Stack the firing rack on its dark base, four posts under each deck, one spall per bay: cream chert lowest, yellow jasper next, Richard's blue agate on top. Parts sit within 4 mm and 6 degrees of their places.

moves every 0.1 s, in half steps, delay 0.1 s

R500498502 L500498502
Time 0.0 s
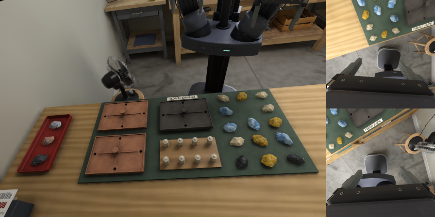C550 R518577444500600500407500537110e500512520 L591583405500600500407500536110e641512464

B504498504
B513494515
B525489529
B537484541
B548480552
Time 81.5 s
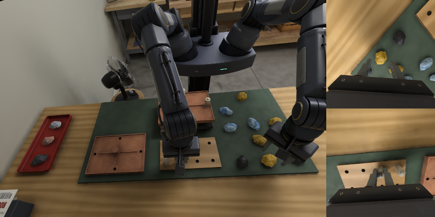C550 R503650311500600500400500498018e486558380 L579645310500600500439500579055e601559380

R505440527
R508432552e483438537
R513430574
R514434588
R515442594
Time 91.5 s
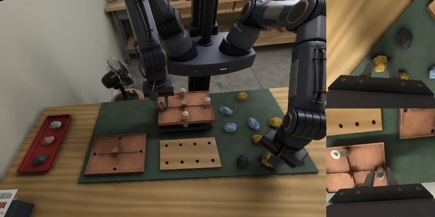C550 R486637364500600500400500499033e469523418 L579656310500600500439500579040e600564378

R502486502 L499488504
R502470502 L497474506
R496446499498500500506 L484458511
R491424492 L461448523
R476416477 L441442534500492500500e480458519
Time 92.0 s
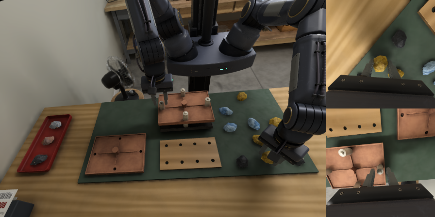C550 R485629364500600500400500499033e469521422 L576650311500600500439500579040e600561379

R456428461 L429446540500478500500e474460520
R439452444 L425450541500460500500
R429484434 L425452543500444500500
R424510429e477540441 L420452544500426500500
R425528431 L420458546502412500500
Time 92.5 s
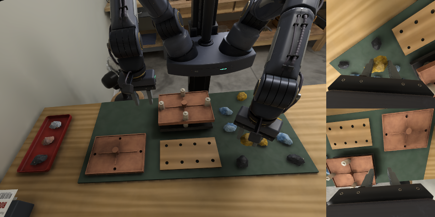C550 R470616350500600500400500499039e467522423 L557636322500600499416501554040e592548386

R427540433 L420462546502404500500
R429548436500498502500 L420462546500400500500
R434552439500498502494 L420464546500400500500
R436558439 L416466547500398502500
R441558444 L416470547500400500500
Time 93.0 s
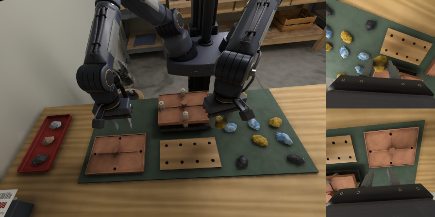C550 R451628332500600501400500498039e460537406 L534626334500600500406500467040e576541395

R450556452 L415474549500398500500
R464544465 L415480549500402500500
R479530480 L418486548500410500500
R492518490498500502506 L415496549498418502500
R496508497 L415512549498432502500
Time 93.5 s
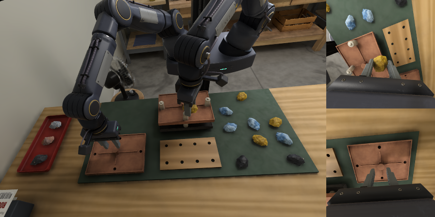C550 R440640322500600500400500498033e457553394 L511621347500600500467500406040e559540406

L431530542500452500500
R502498500500500500500 L447546531500466500500
R504498501 L472546517500480502500
L490534508
L499522504
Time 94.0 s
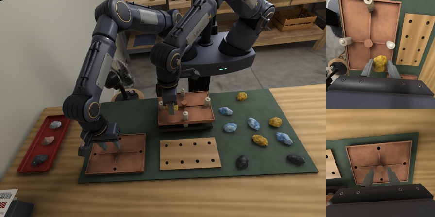C550 R439641322500600500400500498039e457555394 L496631355500600500501500400040e546546411

L502510502500500500500
L502502502
hold
L501498504
hold
hold
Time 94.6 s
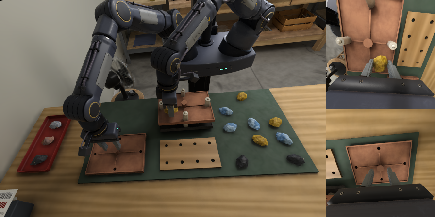C550 R439641322500600500400500498039e457554394 L496633355500600500502500400040e545547411

hold
hold
hold
R504498503 L504498501
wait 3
L502514502
L504528503
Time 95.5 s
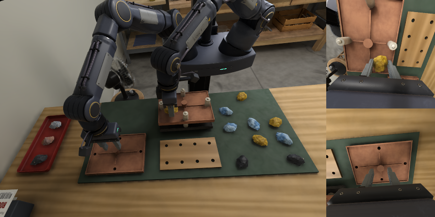C550 R440641322500600500400500498039e457554394 L496633355500600500501500400040e546547411

L504528503500498500500
L502518502500498500510
L502508502500500500508
hold
hold
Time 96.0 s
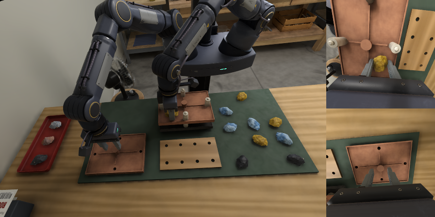C550 R440641322500600500400500498039e457554394 L496639355500600500502500400047e544550410

hold
hold
hold
hold
L502482500
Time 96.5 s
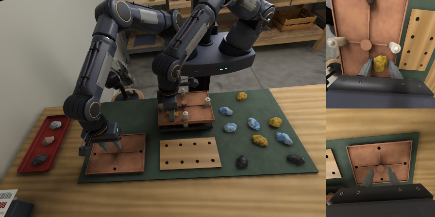C550 R440641322500600500400500498039e457554394 L496639355500600500502500400048e544550410

L504464503500500500507
L511440506
L522428510500502500500
L541426518500514500500
L560436526500528500500
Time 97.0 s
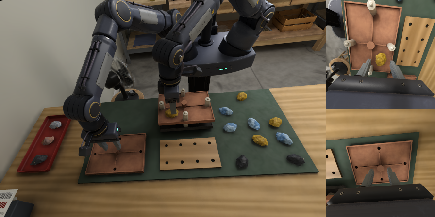C550 R440641322500600500400500498039e457554394 L499626356500600500500500400055e548543412

L576456531500544500500
L585478534500560500500
L591494537500574500500
L589504537500584500500
L591514537500590498500
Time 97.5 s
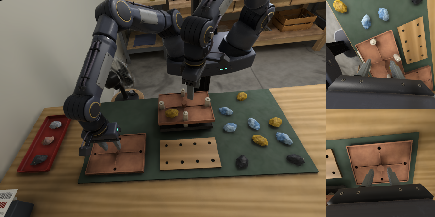C550 R440641322500600500400500498039e457554394 L521618365500600500449499414055e565526418

L587520535500590498500
L587526535500592500500
L589530535500592500500
L587532537500592498500
L585534536500590498493
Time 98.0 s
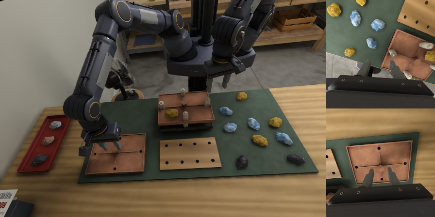C550 R440641322500600500400500498039e457554394 L544625374500600499402500482055e586519418

L583538534500586500500
L581540534502580500500
L581542534500568498500
L580544531500554500500
L568542527500536500500
